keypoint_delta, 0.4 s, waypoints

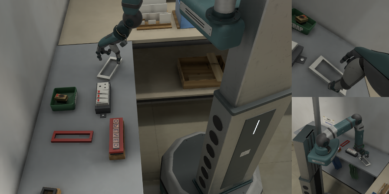R -178 723 947, -1 100 -3, -95 0 31, 47, tips 15 4 124, 15 89 125, 6 43 74. Base. Camera 779, -2 71 70, 100 2 0

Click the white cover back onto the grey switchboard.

R498530502497500502506501498t500505500i500494500m500500500 B500500500
